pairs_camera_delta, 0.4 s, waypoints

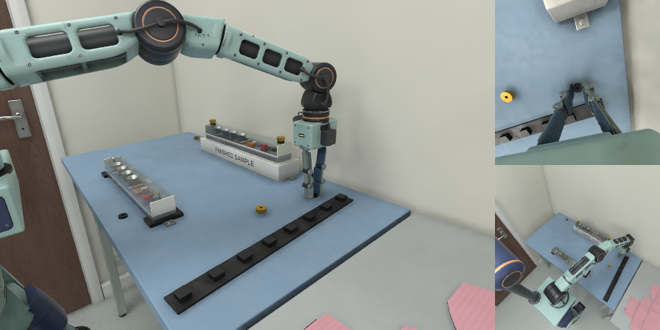R 172 62 782, 4 94 34, 80 -24 55, 21. Base. Camera 355, -4 -94 -34

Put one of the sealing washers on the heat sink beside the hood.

position x=+0 y=-6 z=-2 grip=-11 | base forward=+0 left=+0 turn_left=+0.0
